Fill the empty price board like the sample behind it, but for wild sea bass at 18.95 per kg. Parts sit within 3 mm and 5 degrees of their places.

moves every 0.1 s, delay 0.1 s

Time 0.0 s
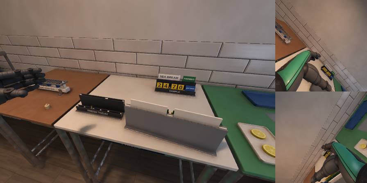C532 R592507297426494567564521574096t515488623i521606624m504606625r487607622l472604602e610587222 L434532314593503537537503407096t515512623i521394624m504394625r487393622l472396602e408602226 E500525

hold
R500498500 L500498500
R500493499e500495501 L500493499e499494499
R500487498e499489501 L500487499e499487497
R500481498e497483499 L500481498501500500500e500479495
R500477498501500500500e498478498 L500477498e499476496
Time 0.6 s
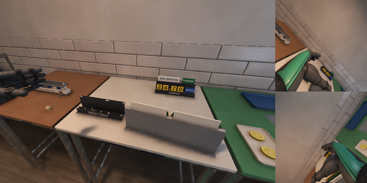C531 R592507298426494567564521574096t515488623i521606624m504606625r487607622l472604602e611588223 L434531315593503537537503407096t515512623i521394624m504394625r487393622l472396602e408603227 E500525

R500472499e502474499 L500472499e496473499
R500472500e503472500 L500472500e495473501
R500475501e502474499 L500475501e497475499
R500478500e500477498 L500478501e499476498
R500481500e498479497 L500480500e501478497
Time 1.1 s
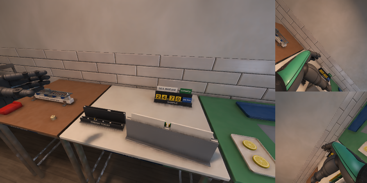C529 R592507302426493567564520574096t515488623i521606624m504606625r487607622l472604602e611588228 L434531320593503537537504407096t515512623i521394624m504394625r487393622l472396602e406603231 E500525

R500480500e499478497 L500479500e501477497
R500478500e500477498 L500478500e500477498
R500478500e500477498 L500479500e500477498
R500479501e500478498 L500480501e500477498
R500480501e499479498 L500480501e500478497
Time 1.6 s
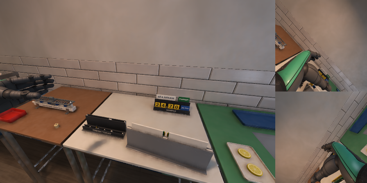C527 R592508306426493567564520574096t515488623i521606624m504606625r487607622l472604602e611589230 L434532323593503537537504407096t515512623i521394624m504394625r487393622l472396602e406604234 E500525

R500479501e499478498 L500479500e500477498
R500480500499500500500e499478498 L499479500e500477498
R500480500e499478498 L500480500e501477498
R500479500e499478498 L500480501e500477498
R500479501e499479498 L500480501499500500500e500477498
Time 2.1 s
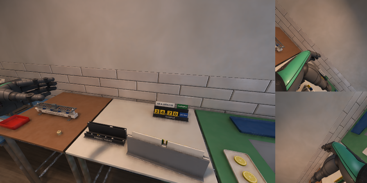C526 R592509309426494567564521574096t515488623i521606624m504606625r487607622l472604602e611590232 L434534326593503537537504407096t515512623i521394624m504394625r487393622l472396602e406604236 E500525

R500479501e499478499 L500479501e500477499
R500479501e498479499 L500479500e500477498
R500482500e496481498 L500482500e502479496
R500487500e495486497 L500487500e504482494
R500493500e496492498 L500493500e503490496
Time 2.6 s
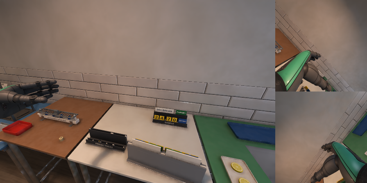C525 R592511310426494567564521574096t515488623i521606624m504606625r487607622l472604602e610591233 L434536328593503537537503407096t515512623i521394624m504394625r487393622l472396602e406604236 E500525

hold
hold
hold
hold
hold
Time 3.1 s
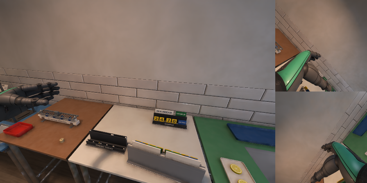C525 R592512311426494567564521574096t515488623i521606624m504606625r487607622l472604602e609591232 L434537328593503537537503407096t515512623i521394624m504394625r487393622l472396602e407604235 E500525

B500500499
B503502492
B509506478
B516511460
B522515445
B527518435
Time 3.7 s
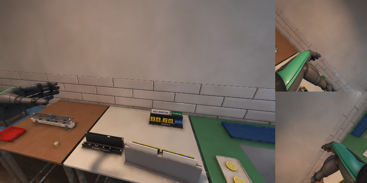C525 R592512311426493567564521574096t515488623i521606624m504606625r487607622l472604602e608591234 L434536328593503537537503407096t515512623i521394624m504394625r487393622l472396602e406604237 E500525

B530519428
B531520425
B530519427
B528517434
B523514444
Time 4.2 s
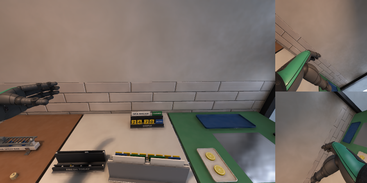C525 R592512311426494567564521574096t515488623i521606624m504606625r487607622l472604602e610591232 L434537328593503537537503407096t515512623i521394624m504394625r487393622l472396602e407604235 E500525

B517511457
B510507473
B505503489
hold
hold
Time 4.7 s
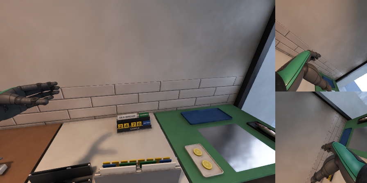C525 R592512311426494567564521574096t515488623i521606624m504606625r487607622l472604602e610591232 L434537328593503537537503407096t515512623i521394624m504394625r487393622l472396602e407604234 E500525

hold
hold
hold
hold
hold
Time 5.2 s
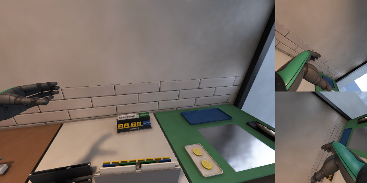C525 R592512311426494567564521574096t515488623i521606624m504606625r487607622l472604602e610591232 L434537328593503537537503407096t515512623i521394624m504394625r487393622l472396602e407604235 E500525

hold
E502504
E512524
E528555
E544586
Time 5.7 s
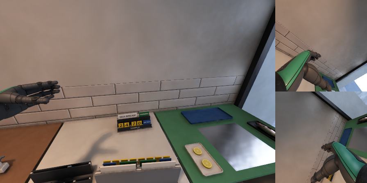C526 R593511310426494567565521573096t515488623i521606624m504606625r487607622l472604602e609591232 L435536328593503536536503407096t515512623i521394624m504394625r487393622l472396602e406603236 E501526

E551601
E547593
E533564
hold
hold
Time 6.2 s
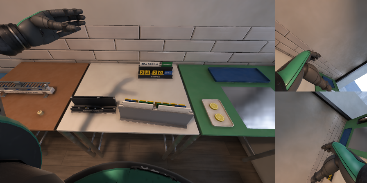C551 R609502292443494582579521557096t515488623i521606624m504606625r487607622l472604602e608582212 L458527344599503515515503401096t515512623i521394624m504394625r487393622l472396602e411594260 E514550

hold
hold
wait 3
Lr500501500
Li501500500m501500500r500518501l500505503
Li502500500r501547490l503533506
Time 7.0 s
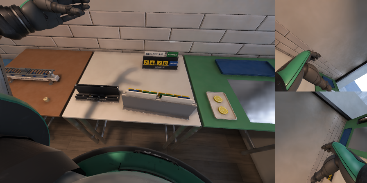C554 R610502290445494583581521555096t515488623i521606624m504606625r487607622l472604602e607581210 L461526346599503513513503401096t515512623i521394624m504394625r487394622l472396602e411594263 E515553

Li502500500m502500500r502562461l507560489
Lr502544450l507557460
Lr501517458l502529455
Lr501502480l500505470
Ll500499489
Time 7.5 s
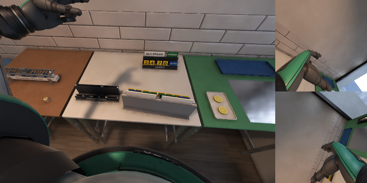C554 R610502290445494583581521555096t515488623i521606624m504606625r487607622l472604602e607581210 L461526346599503513513503401096t515512623i523394624m506394625r489459570l478462566e411594263 E515553

Ll501500496
L501500501r500500499
L504502502499502500500
L509504505497503499500e504500507
L514507508495505499500e507501512
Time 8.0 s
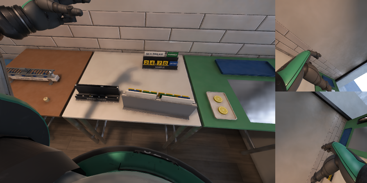C554 R610502290445494583581521555096t515488623i521606624m504606625r487607622l472604602e607581210 L462527346599503511511502401096t515512623i523394624m506394625r490460566l479461560e411593264 E515553

L521508511494507499500e510501517
L528511513492510499500e511499521
L535513513490512500500e513498524
L542515512489513501500e514497527
L549516511489514503500e516495530
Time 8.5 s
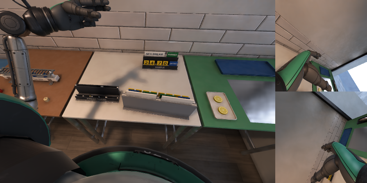C554 R610502290445494583581521555096t515488623i521606624m504606625r487607622l472604602e607581210 L476532351600502495495488401096t515512623i523394624m506394625r490460566l479461560e416593273 E515553

L556518508488516506500e517492533
L561519504488518509500e519488535
L565522500488518512500e520485536
L566525495488518515500
L565528491489517519500
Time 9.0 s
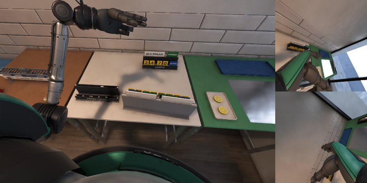C554 R610502290445494583581521555096t515488623i521606624m504606625r487607622l472604602e607581210 L505543352593511464470466411096t515512623i523394624m506394625r490460566l479461560e426589289 E515553

L561531488491516522500e521475535
L555534486492514525500e520471533
L546538486493512528500e520469531
L535539489496510530500e520467529
L524540493498507531500e518466526
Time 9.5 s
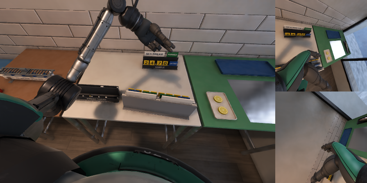C554 R610502290445494583581521555096t515488623i521606624m504606625r487607622l472604602e607581210 L532561345570538439469439427096t515512623i523394624m506394625r490460566l479461560e436576306 E515553

L512538499500504532500e516464523
L502535504501502532500e515464519
L492531509503500531500e514465516
L485526514504497529500e512468513
L480520518506495527500e510469511
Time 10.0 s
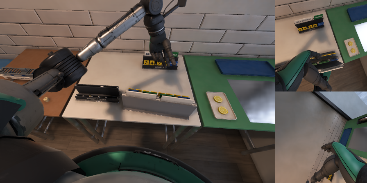C554 R610502290445494583581521555096t515488623i521606624m504606625r487607622l472604602e607581210 L533581346537568436502431428096t515512623i523394624m506394625r490460566l479461560e445559317 E515553

L477514519506494525500e509471509
L476508519506494522500e508474507
L477504518505495518500e507479505
L480501516505495515500e505483503
L484499513504496511500e503486502
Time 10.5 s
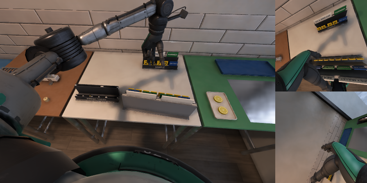C554 R610502290445494583581521555096t515488623i521606624m504606625r487607622l472604602e607581210 L521586356513583445533444424096t515512623i523394624m506394625r490460566l479461560e449545321 E515553

L488499509503497508500e502491501
L493499505502498504500e501495501
hold
hold
L502504501503504500500t500499500i500503501m500501500
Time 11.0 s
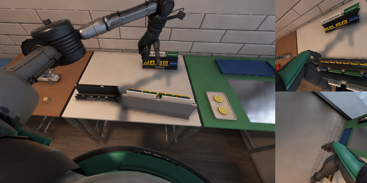C554 R610502290445494583581521555096t515488623i521606624m504606625r487607622l472604602e607581210 L516586360507586449542451423096t515512623i523394624m506394625r490460566l479461560e450541322 E515553

L504508503506507500500t500494501i500510501m500507500
L505510503507509499500t500488501i500514501m500512500
L505510504507509499500t500486501i501512500m500512500
L505511504508510499500t500488500i501511500m500512500
L505511504508510499500t500488500i500511500m500512500
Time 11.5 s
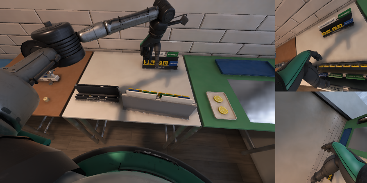C554 R610501290445494583581521555096t515488623i521606624m504606625r487607622l472604602e607581210 L518591362502590457531459414076t515499624i524410625m506406625r490460566l479461560e449542322 E515553

L505511503508510498500t500487500i500511500m500512500
L505511503508510498500t500487500i500511500m500512500
L505511503508510499500t500489500i500512500m500512500
L505511503508509499500t500491500i500513500m500512500
L505512503508510499500t500491500i500511500m500512500
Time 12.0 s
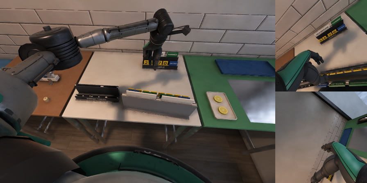C554 R610501290445494583581521555096t515488623i521606624m504606625r487607622l472604602e607581210 L521597364497596471514471405039t515481624i524428626m506426625r490460566l479461560e446544321 E515553

L505513503508510498500t500490500i500506500m500505500
L505515502508510498500t500497500i500503500m500505500
L504517501508509499500t500496500m500504500
L503519499507508499500t500497499i500503499m500503499
L502520497506507499500t501486496i499507497m500506497r500500498l500499498e493506498
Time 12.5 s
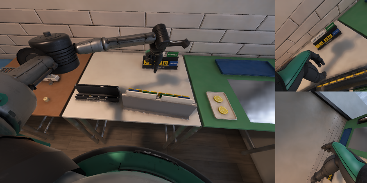C554 R610501290445494583581521555096t515488623i521606624m504606625r487607622l472604602e607581210 L523604365495599485497484401020t515472625i524437626m506436625r490460566l479461560e443548320 E515553

L501519497505506499500t500499500i500501500m500501500r500500499l500499500
L500519496504505499500t500493498i499503499m500504499r500500499l500500499
L500518495503504499500t501489496i499505499m500506498r500500497l501500497
L500518495503503499500t500504501i500497501m500498501r500500501l501500500
L499517494502503500500
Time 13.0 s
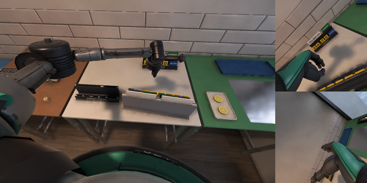C554 R610501290445494583581521555096t515488623i521606624m504606625r487607622l472604602e607581210 L523614364496600492487492401000t516459621i523444624m506443623r490460563l479461557e440551319 E515553

L499517494502502500500r500500502l500500502
L499515495502502500500r500500501
L499514495
L499509496
hold
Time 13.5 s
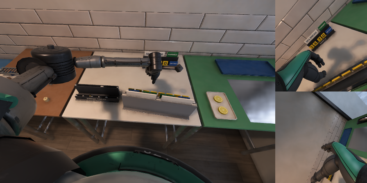C554 R610501290445494583581521555096t515488623i521606624m504606625r487607622l472604602e607581210 L523622361496600495484495401017t515469624i523437626m506438625r490460566l479461559e439555318 E515553

hold
L500500500
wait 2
L500490500
L500482499e497489503
L498485491500500499500
L496497482500501499500
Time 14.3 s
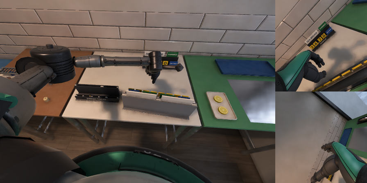C554 R610502290445494583581521555096t515488623i521606624m504606625r487607622l472604602e607581210 L523619361496600495484495401017t515469624i523437626m506437625r490460566l479461559e438554318 E515553

L495513477499501499500
L495523478499501499500
L497525486
L499520494
L500511500
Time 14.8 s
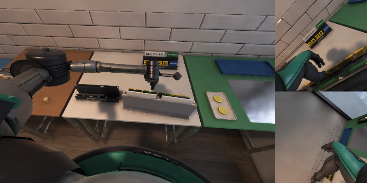C554 R610502290445494583581521555096t515488623i521606624m504606625r487607622l472604602e607581210 L521625352498600495482494402017t515469624i523437626m506437625r490460566l479461559e435557316 E515553

hold
hold
hold
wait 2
L506500499
L511501497
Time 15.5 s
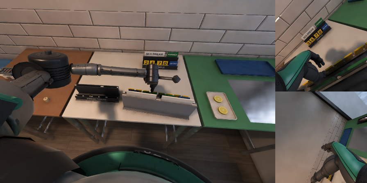C554 R610502290445494583581521555096t515488623i521606624m504606625r487607622l472604602e607581210 L521628352498600495482494402017t515469624i523437626m506437625r490460566l479461559e435559316 E515553

L509501497
hold
L500500500
L500500500500500499500
hold
hold
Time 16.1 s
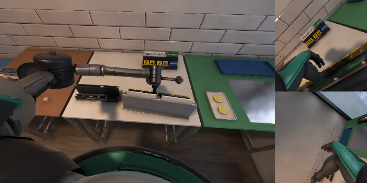C554 R610502290445494583581521555096t515488623i521606624m504606625r487607622l472604602e607581210 L524628351498600495482494402017t515469624i523437626m506437625r490460566l479461559e437559316 E515553

L500510500t500496500i500506500m500505500
L500520500e504505498
L500523500t500496500i500506500m500505500
L500516500t500496500i500506500m500505500
L499510500i500506500m500505500
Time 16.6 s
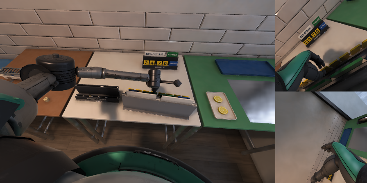C554 R610502290445494583581521555096t515488623i521606624m504606625r487607622l472604602e607581210 L524635351498600494483494402008t516466624i523443626m506442625r490460566l479461559e439561315 E515553

Lt499496500i500505499m500505500
Lt500499500i500503499m500501500
Lt500494498i499503498m500501498r500500499l500500499
Lt501491497i499505498m500502498r500500497l500500497
Ll501500497
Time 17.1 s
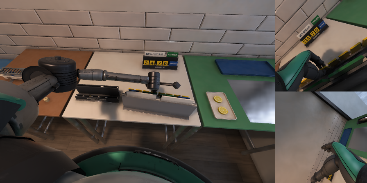C554 R610502290445494583581521555096t515488623i521606624m504606625r487607622l472604602e607581210 L524637351498600495482494402003t515464625i524447626m506446625r490460566l479461559e439563315 E515553

Lt501492497i499506498m500504498r500500497
L500492499r500500497l501499498
L500479499i498506498l500500498
L500463500m499503499r500500497l500500498
L500450500r500500497l500500498e493478508
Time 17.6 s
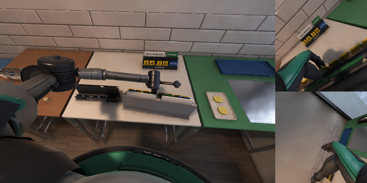C554 R610502290445494583581521555096t515488623i521606624m504606625r487607622l472604602e607581210 L524634351499600495483494402001t516463624i524447626m507447625r490460561l479460555e438561315 E515553

L495445500500504500500
L486449500500510500500r500499498l500499498
L474462499500519500500
L463478500500527500500
L456489500501532500500m500504498r499499499l500499499
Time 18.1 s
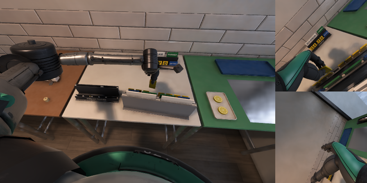C554 R610502290445494583581521555096t515488623i521606624m504606625r487607622l472604602e607581210 L519610351498600495470495405001t515463624i524448626m506446625r490459558l479459552e427551317 E515553

L453494500501534500500
L452495500500535500500e449480473
L452495500500535500500r500499499
L453496500500535499500
L452499501500535499500
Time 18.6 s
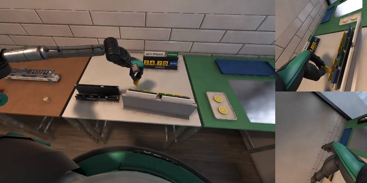C554 R610502290445494583581521555096t515488623i521606624m504606625r487607622l472604602e607581210 L496606351496600498422496438001t515463624i524448626m506446625r490458557l478458551e401542305 E515553

L452502502500535499500
L452504502499535499500
L452505501499535499500
L452505501499535499500
L453506500499536500500
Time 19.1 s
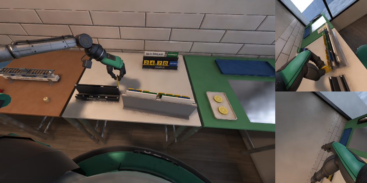C554 R610502290445494583581521555096t515488623i521606624m504606625r487607622l472604602e607581210 L472606351498600500400498494001t515463624i524448626m506446625r490458556l478458551e391540295 E515553

L453506500499536500500
L452507500499535500500
L452508500499535500500e508500510
L452510499499536501500e510501512
L452512500499536501500
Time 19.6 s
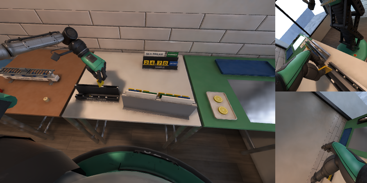C554 R610502290445494583581521555096t515488623i521606624m504606625r487607622l472604602e607581210 L448609351501600501415500552001t515463624i524448626m506446625r490458556l478458551e392541296 E515553

L452515500498535501500
L453516500498535501500
L453517500498536502500
L452518500499536502500
L455517500499533502500
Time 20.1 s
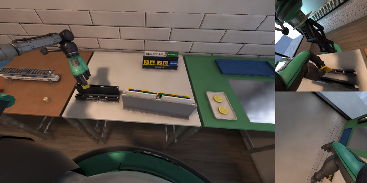C554 R610502290445494583581521555096t515488623i521606624m504606625r487607622l472604602e607581210 L424616351502600499460502592001t515463624i524448626m506446625r490458556l478458551e397543301 E515553

L460515499499529502500t502491498r500499499
L469516499499523502500
L480521500499515502500
L491520500499508502500e508505506
L497512500
